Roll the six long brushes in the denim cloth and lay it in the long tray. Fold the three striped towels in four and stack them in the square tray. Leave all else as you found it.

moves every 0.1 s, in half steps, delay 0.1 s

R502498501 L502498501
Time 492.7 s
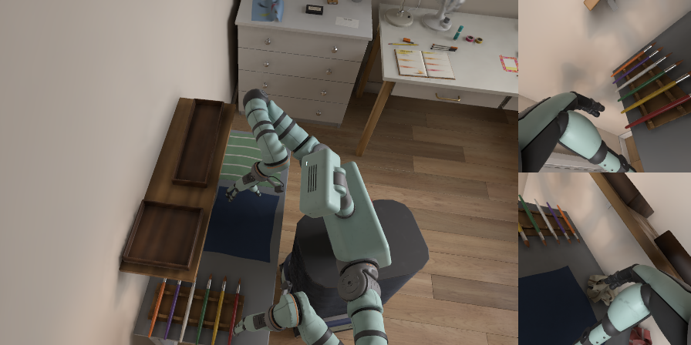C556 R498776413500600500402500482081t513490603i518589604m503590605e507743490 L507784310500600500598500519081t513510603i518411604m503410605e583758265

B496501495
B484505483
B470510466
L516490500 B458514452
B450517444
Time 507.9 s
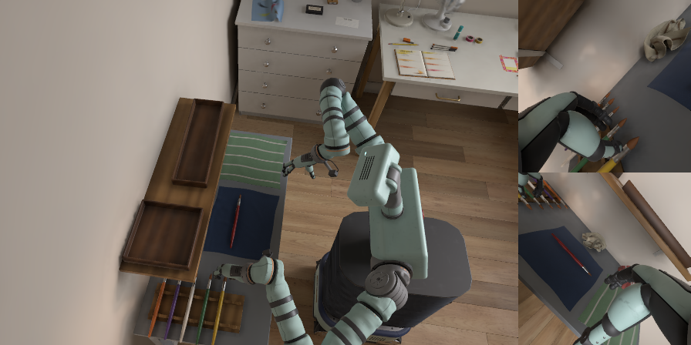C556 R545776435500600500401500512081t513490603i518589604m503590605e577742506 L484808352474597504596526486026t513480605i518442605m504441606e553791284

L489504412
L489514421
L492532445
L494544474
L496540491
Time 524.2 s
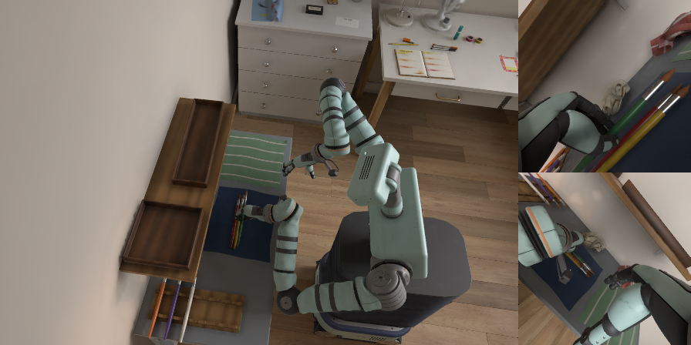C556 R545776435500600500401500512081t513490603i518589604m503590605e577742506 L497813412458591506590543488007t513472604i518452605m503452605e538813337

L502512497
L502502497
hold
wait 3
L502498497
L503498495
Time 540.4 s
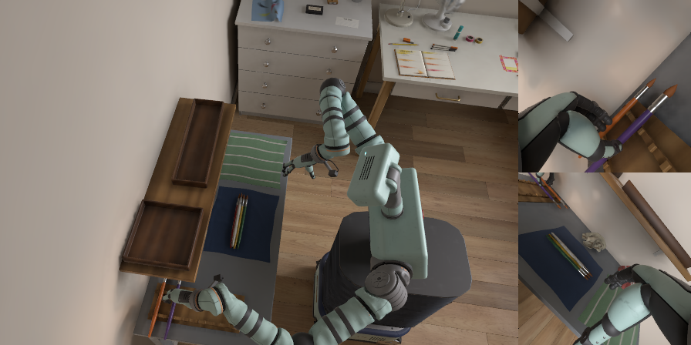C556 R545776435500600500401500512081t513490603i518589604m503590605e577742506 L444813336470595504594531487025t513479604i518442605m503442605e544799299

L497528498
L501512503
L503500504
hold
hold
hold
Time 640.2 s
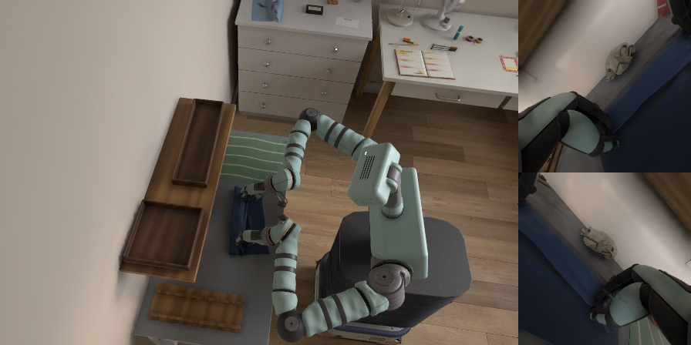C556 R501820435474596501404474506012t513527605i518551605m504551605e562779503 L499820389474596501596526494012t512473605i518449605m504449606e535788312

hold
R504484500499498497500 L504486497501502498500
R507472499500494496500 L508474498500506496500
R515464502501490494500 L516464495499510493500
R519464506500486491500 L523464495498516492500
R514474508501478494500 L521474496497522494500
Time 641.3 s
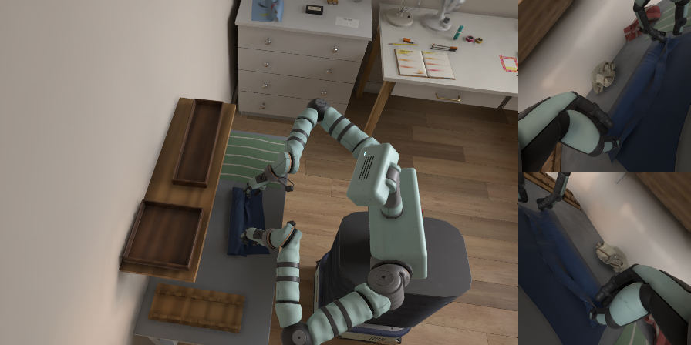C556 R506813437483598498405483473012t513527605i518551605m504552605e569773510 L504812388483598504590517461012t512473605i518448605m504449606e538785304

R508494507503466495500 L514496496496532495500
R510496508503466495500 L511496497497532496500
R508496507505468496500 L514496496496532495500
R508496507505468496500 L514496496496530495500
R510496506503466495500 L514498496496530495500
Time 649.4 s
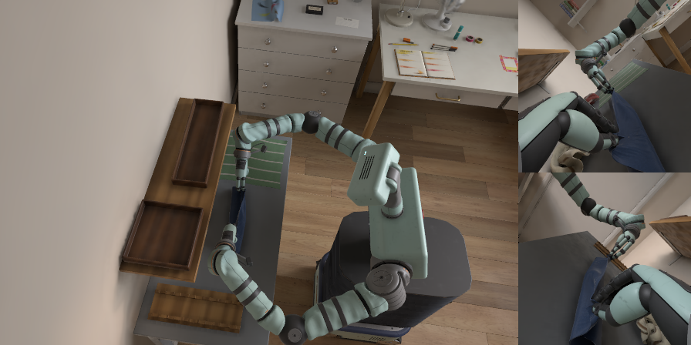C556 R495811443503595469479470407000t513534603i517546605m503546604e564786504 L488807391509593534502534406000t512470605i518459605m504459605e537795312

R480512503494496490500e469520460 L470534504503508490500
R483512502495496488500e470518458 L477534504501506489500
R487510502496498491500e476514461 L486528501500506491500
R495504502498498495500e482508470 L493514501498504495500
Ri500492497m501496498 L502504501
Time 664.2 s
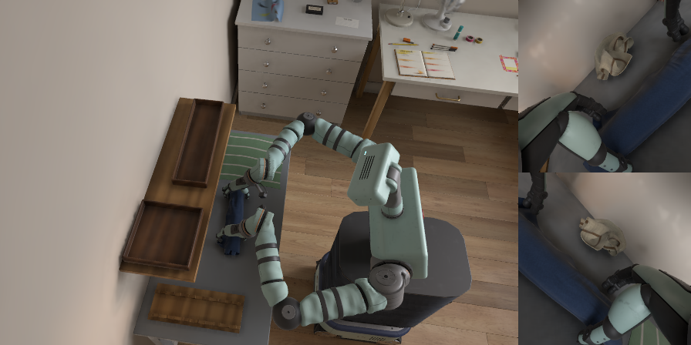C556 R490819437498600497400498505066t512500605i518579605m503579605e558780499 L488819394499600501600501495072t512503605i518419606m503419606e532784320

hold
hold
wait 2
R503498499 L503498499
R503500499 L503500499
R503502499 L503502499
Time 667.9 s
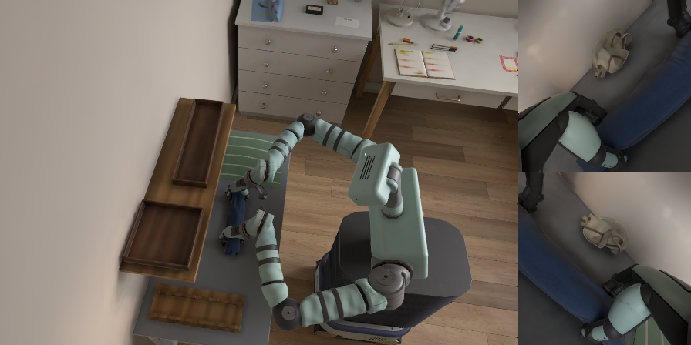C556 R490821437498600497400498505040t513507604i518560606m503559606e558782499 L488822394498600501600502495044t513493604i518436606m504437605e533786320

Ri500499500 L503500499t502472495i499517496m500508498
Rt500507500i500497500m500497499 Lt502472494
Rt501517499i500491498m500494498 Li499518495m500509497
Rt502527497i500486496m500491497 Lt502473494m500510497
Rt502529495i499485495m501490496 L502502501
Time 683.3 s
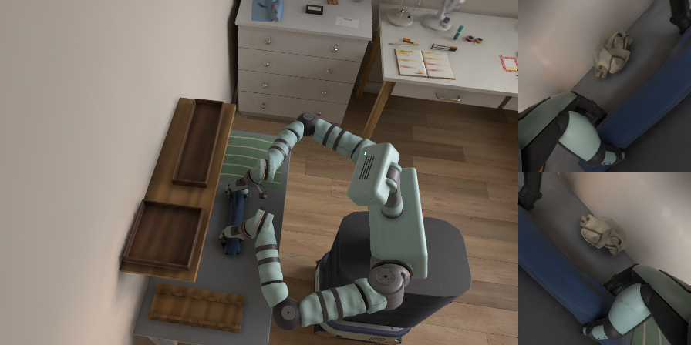C556 R490820438498600497400498505036t512509604i517556605m504558606e559781499 L488821393499600500600501495039t512488604i517437606m504437606e533785320

R505492496 L504492500
R505492496 L504492500
R502492497 L503492502
L503492502
R502492497 L503492502
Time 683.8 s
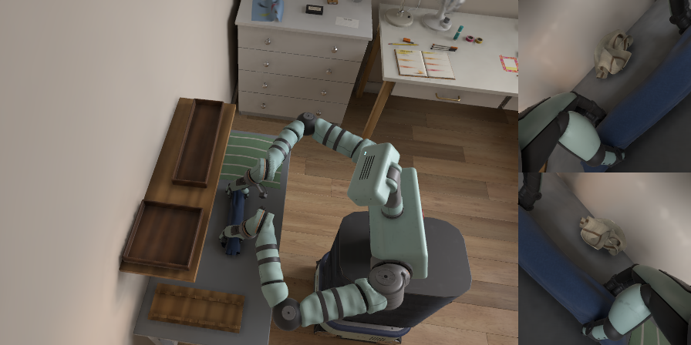C556 R490819437498600497400498505036t512508604i517556605m504558606e559781499 L488820393499600500600501495038t511488604i517437606m503437606e533785320

L502490501
R504492497 L502490501502500501500
R504492497 L503492502
R502490497 L503492502
R502490497 L503490502
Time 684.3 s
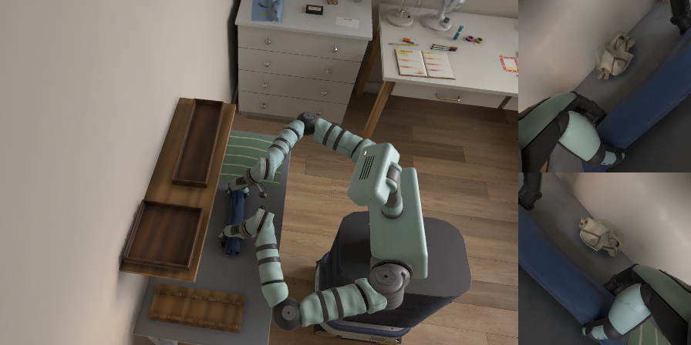C556 R491818437498600497400498505036t513508604i517556605m504558606e558780499 L488819393498600501600502495038t511488604i517437606m503437606e533784320

L503490502
R504492497
R502490497 L503492504
R502490497 L503490502
L503490502t503479496
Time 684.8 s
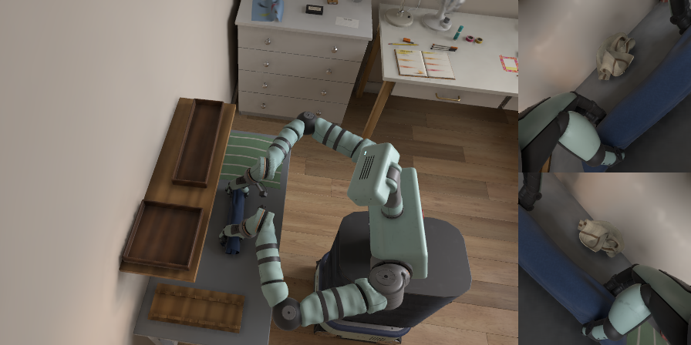C556 R490817437498600497400498505036t512508604i517556605m504558606e558779499 L488818393498600501600502495038t511488604i517437606m503437606e532783320

R504492497 L503490502
R501490498
L503492502
R504494497
hold
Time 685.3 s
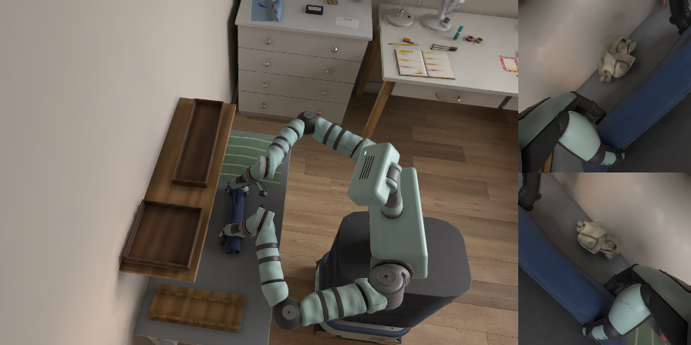C556 R490816437498600497400498505036t512508604i517556605m504558606e558779498 L488817393498600501600502495038t511488604i517437606m503438606e532783320

L503494502
hold
hold
hold
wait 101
R506484497 L506484501
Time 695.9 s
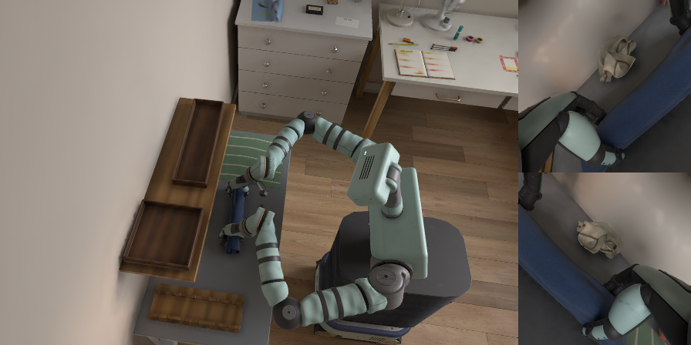C556 R491816437498600497400498505036t512508604i517556605m504558606e558779499 L488816393498600501600502495038t511488604i517437606m503438606e532783320

R511470497 L512470500
R516454495 L518454501
R519442495 L521442500
R522438494 L522436498
R523436495 L524434497
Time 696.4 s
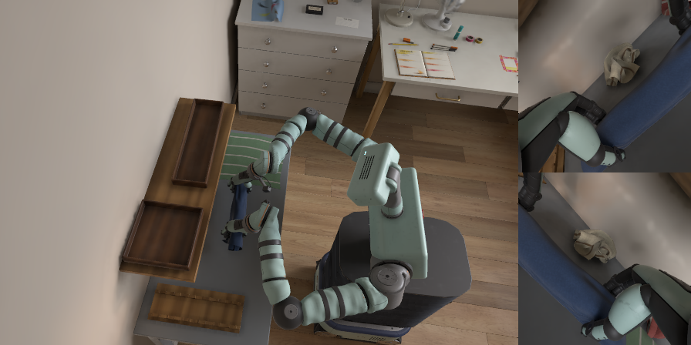C556 R494806437498600497400498505036t513508604i517556605m504558606e559774499 L491807393498600501600502495038t511488604i517437606m503438606e532777319

R523436495 L524436497
R523436496 L524436497
R521434496 L523434499
R521434496 L522432498
R518434496 L517432498
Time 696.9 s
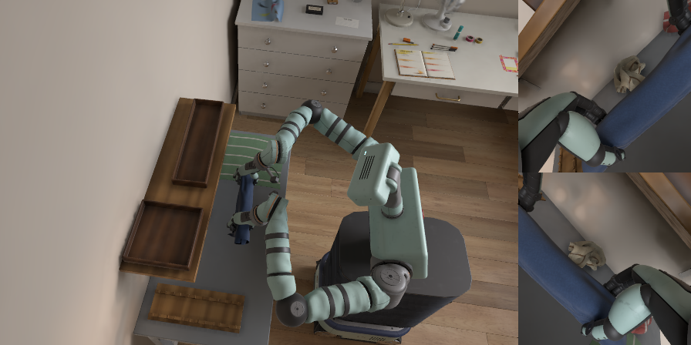C556 R500788436498600497400498505036t513508604i518556605m504558606e561762499 L497789392498600501600502495038t511488604i517438606m503438606e534763318

R514434496 L514434499
R508434498t501517497i500490497m500492498 L512434500t502484496i500511497m500507498
R507434499t500508498i500495499m500495500 L507434499t500493498i500506499m500505499
R505436498t500505499 L505436498t499509504i501495503m500499502
R503458499t500506499i500495499m500496500 L504458497t499507504i501496503m500501502e500490512
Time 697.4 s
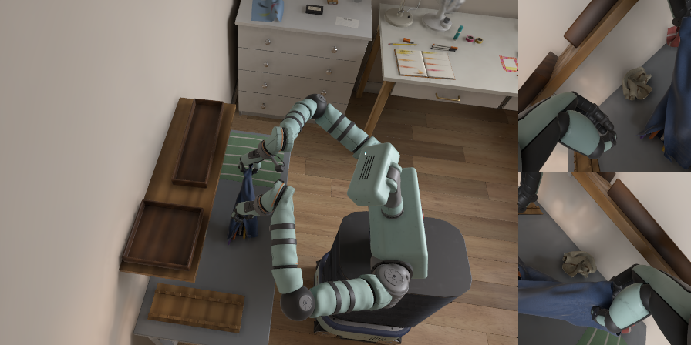C556 R502773436498600497400498505001t514530601i517544602m504544603e562754497 L499773392499600501600501495002t514466600i517454602m504448603e536754320

Rt500507499i500494499m500496500 Lt499505503i501498502m500502501
Rt500507498i500493498m500496499 Lt500498501i500503500m500505500
R503496499t500509497i499491497m500495499 Lt500496500i500505500m500505500
R503494499t500510497i499491497m500495499 L503496499t500496500i500504500m500504500
Ri499491497m500495499 Lt500496500i500504500m500505500
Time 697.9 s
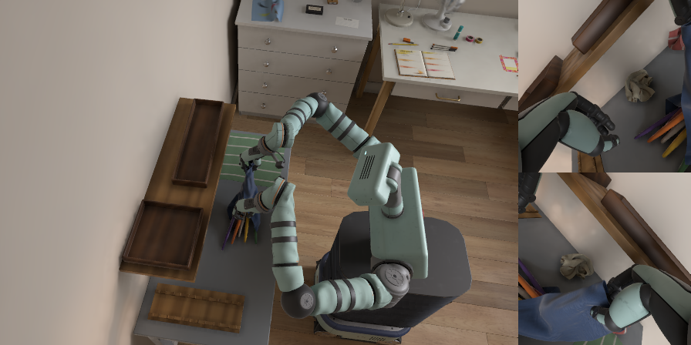C556 R501769435498600497400498505000t514530603i518542604m504541604e562751496 L499770392499600501600501495006t513471604i518453605m504451605e536752321

Rt501512496i499490496m500495498 Lt500497500i500505500m500505500
R503498499t501513496m500494498 Lt500497500m500505500
Ri499490496 Lt500496500
Ri500489496
Rt501514495m501495498
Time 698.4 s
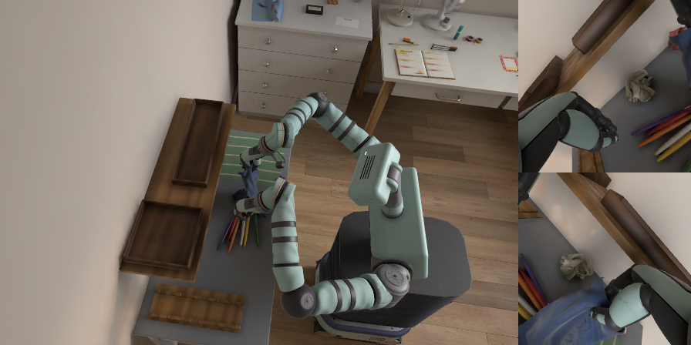C556 R501769436498600497400498505000t514528604i517541604m503539604e562751496 L499770392498600501600502495000t513466605i518457606m504458605e537752321

Rt501515495i499489496m501494498 Lt500493498i499506498m500503499
Rt500516495 Lt501491496i499508497
Lt500496499i500504499m500501500
Rt501517494i499488495m500494497
Rt501518494
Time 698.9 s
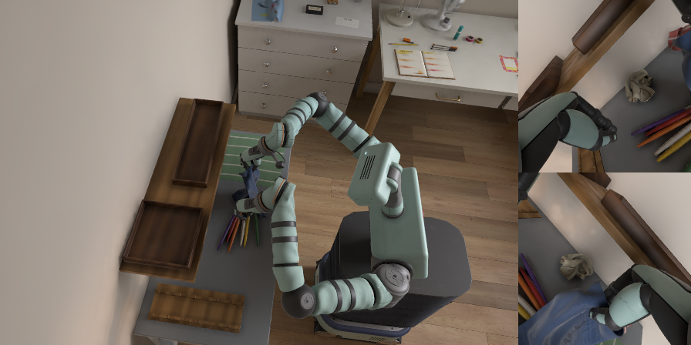C556 R502769436498600497400498505000t514528604i516541605m504537605e562751496 L499770392498600501600502495000t512465604i518458605m504459605e537752321

hold
Rt500519494 Lt501497499i499502499
Ri497488494
hold
Li500501500
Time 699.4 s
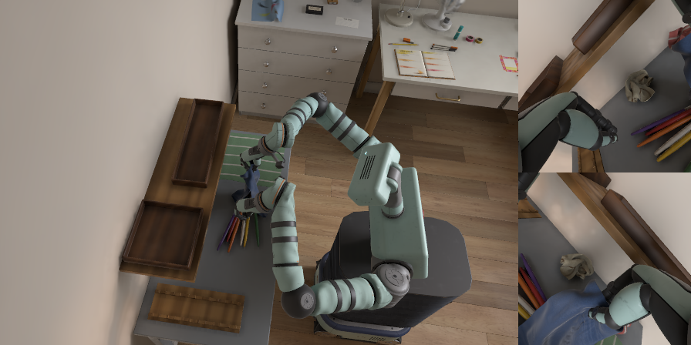C556 R502769436498600497400498505000t514528605i518540605m504537605e562751496 L499770392498600501600502495000t512467605i517460605m504459605e537752321

Rt501519493
hold
Lt500496498m500501499
hold
hold
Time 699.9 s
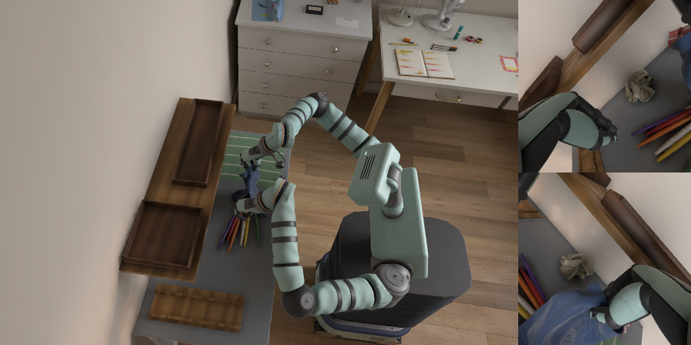C556 R502769436498600497400498505000t514528605i517540605m504537605e562751496 L499770392498600501600502495000t512466604i518458605m504459605e537752321

hold
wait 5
Lt501496499
hold
hold
R503490499 L505500498500506500500t500499500i500499500m500497501
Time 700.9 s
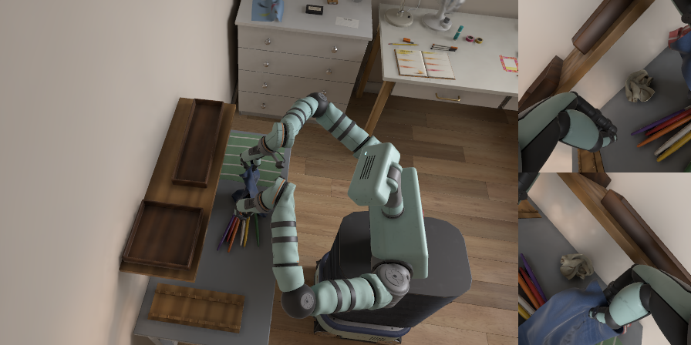C556 R502769436498600497400498505000t514528605i517540605m504537605e562751496 L499770392498600501600502495000t512466604i518458605m504459605e537752321

R504480500 L510504499500514500500t500516503i501482503m499480504
R506470501 L514512496498522499500t500537501i502466502m499461503
R506464501 L518516496498528499500t501543498i501459500m500460500
R507460504 L520520497498532499500i499469498m501472498
R509460509 L519522499498534499500i499478496m501483497
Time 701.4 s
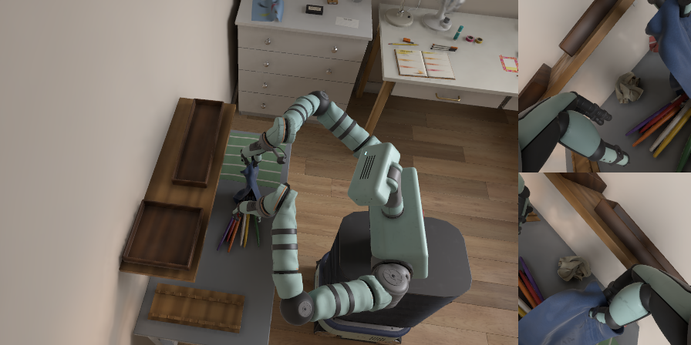C556 R502763436498600497400498505000t514528605i517541605m504537605e563749495 L502774391499600500597501477063t513500606i519427608m503422608e536757318

R509464512 L517522503501536498500
R510472515 L516522504501536498500t500502500
R510476515 L515522506500534500500
R510480515 L514520508500534500500e494550503
R511480517 L514520508500534500500
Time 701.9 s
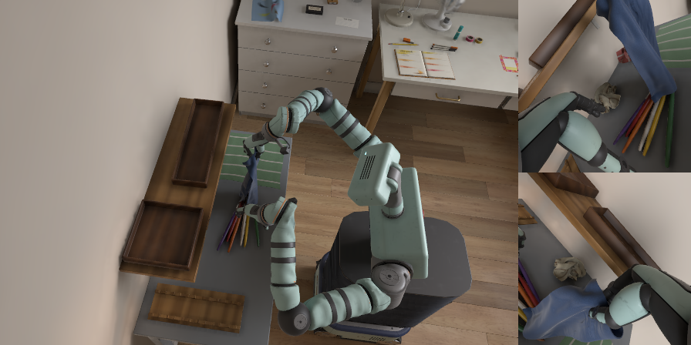C556 R504756440498600497400498505000t514528605i517540605m504537605e565745496 L506780392500600500584501446081t513511603i518413605m503411606e535768313

R512480520 L514522508500534500500
R512482520 L514522508500534500500
R512484520 L515522510500536500500
R512484520 L515524510500536500500
R512484520 L515522510500534500500
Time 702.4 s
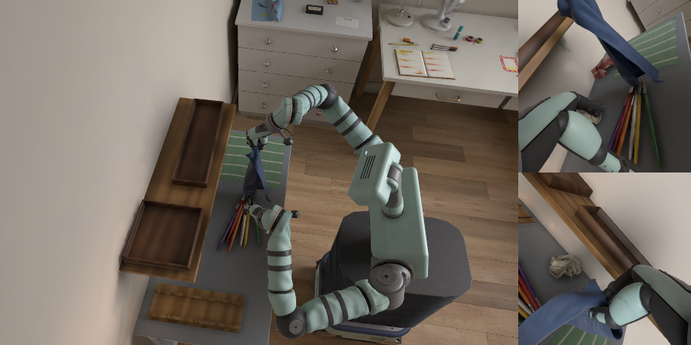C556 R507752445498600497400498505000t514528605i517540605m504537605e569743499 L509787395499600500561501421081t513511603i518413605m503410606e534779313

R511486522 L514522512500534500500
R511488525 L513522514498534499500e497542521
R511490525 L514524517498534499500
R511490525 L513524518500534500500
R511492525 L514522519500534500500
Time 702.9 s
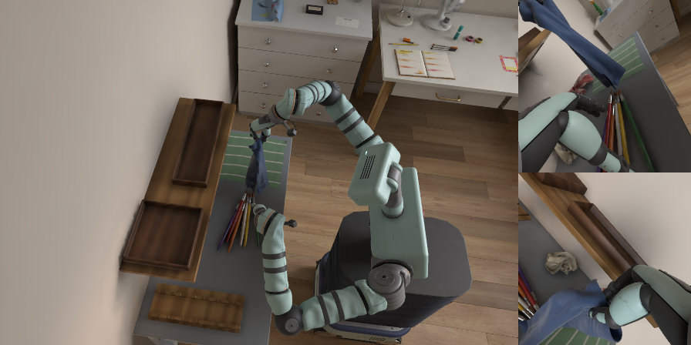C556 R509749453498600497400498505000t514528605i517540605m504537605e573743503 L513795400500600500530500404081t513510603i518413605m503410606e534791318

R511492525 L513522521500534500500
R511492525 L513524521500536500500
R511494525 L513522521500534500500
R510494524 L512522520500532500500
R510494524 L513520518500532500500
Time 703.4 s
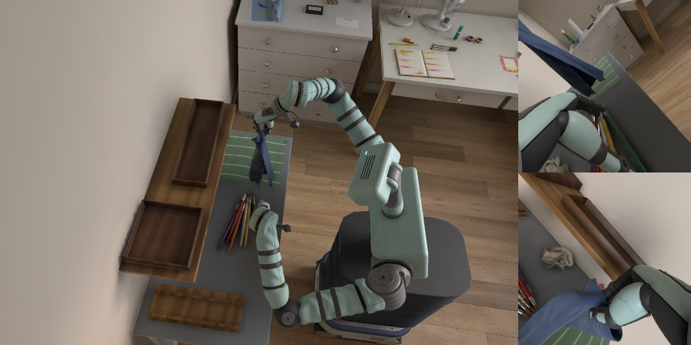C556 R512748460498600497400498505000t514528605i517540605m504537605e577744508 L516802406500600500497500400081t513510603i518413605m503410606e534797325

R508496518 L510516515500526500500
R507496513 L509510509500518500500
hold
L503498499
hold
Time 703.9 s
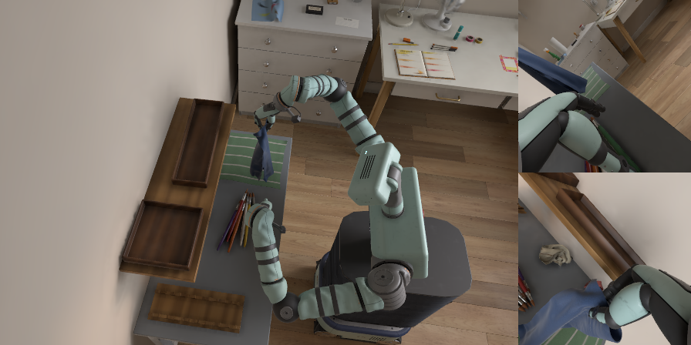C556 R513748463498600497400498505000t514528605i517540605m504537605e579745509 L517805408500600500483500401081t513510603i518413605m503410606e534799328

hold
hold
L503496499
hold
hold
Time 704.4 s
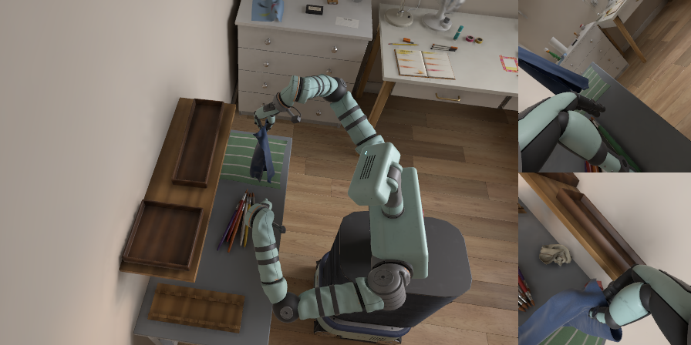C556 R513748463498600497400498505000t514528605i517540605m504537605e579745509 L517805408500600500483500401081t513510603i518413605m503410606e534799328

hold
hold
hold
hold
hold
